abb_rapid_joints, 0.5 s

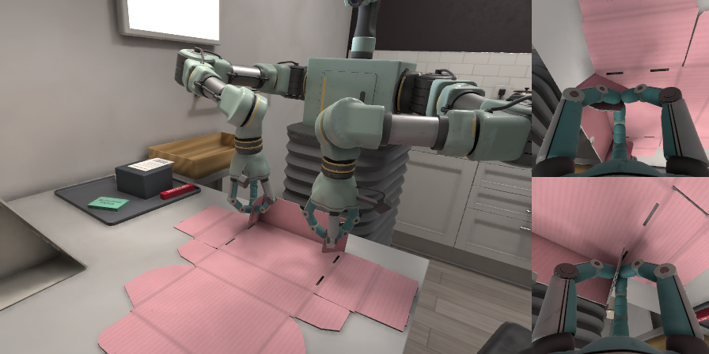R joints 96 19 -106 99 -106 89 -41, 457 -41 56, -10 3 -99, 3 -100 -3, 2, tips 0 -15 133, 9 1 134, -3 3 134. L joints 85 37 -90 106 -123 108 62, 457 160 57, -10 -3 -99, 88 47 -11, 6, tips 0 10 132, 7 -4 132, -12 -9 132. Torso joints 327. Base. Camera 978 379 381, -76 -56 -34, -61 79 5
T_ROB_R: MoveAbsJ [96.4,18.8,-106.1,98.9,-106.2,89.2,-41.1], vmax, fine, tool0;
T_ROB_R: g_MoveTo 2.4;
T_ROB_R: Set_thumb [0.0,-14.8,133.0];
T_ROB_R: Set_index [8.8,1.0,134.1];
T_ROB_R: Set_middle [-2.8,2.6,133.7];
T_ROB_L: MoveAbsJ [85.0,37.3,-89.6,105.9,-123.4,108.3,61.8], vmax, fine, tool0;
T_ROB_L: g_MoveTo 6.0;
T_ROB_L: Set_thumb [0.0,10.2,132.0];
T_ROB_L: Set_index [6.9,-3.9,131.7];
T_ROB_L: Set_middle [-12.2,-8.5,132.3];
Set_torso [326.5];
Set_base [0.0,0.0,0.0];

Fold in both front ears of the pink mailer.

T_ROB_R: MoveAbsJ [96.2,21.3,-104.9,102.8,-111.6,91.0,-25.5], vmax, fine, tool0;
T_ROB_R: g_MoveTo 20.6;
T_ROB_R: Set_thumb [0.0,-25.2,133.1];
T_ROB_R: Set_index [16.6,7.4,132.9];
T_ROB_R: Set_middle [-15.3,9.6,132.7];
T_ROB_L: MoveAbsJ [84.1,40.0,-88.1,109.2,-127.7,109.4,75.5], vmax, fine, tool0;
T_ROB_L: g_MoveTo 22.5;
T_ROB_L: Set_thumb [0.0,19.6,132.2];
T_ROB_L: Set_index [17.0,-10.9,132.4];
T_ROB_L: Set_middle [-16.0,-8.6,132.5];
Set_base [0.1,0.0,0.0];
